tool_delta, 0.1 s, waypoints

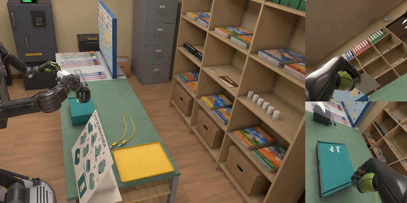R -388 870 1375, 0 100 0, 42 0 91, 0, tips 15 41 124, 21 51 126, 4 49 125, -12 51 121, -28 53 109. L -660 861 1782, 89 40 20, -39 92 -10, 0, tips 15 -43 124, 20 -53 125, 4 -54 125, -12 -50 121, -28 -51 109. Base. Camera 1899, 4 52 85, 100 -7 0

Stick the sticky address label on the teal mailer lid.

R501500500499500501501t500503499i500496499m500500500r500500500l500500500 L567490521499502500501t501487495i500508497m500504498r500501499l500500500 B500500500
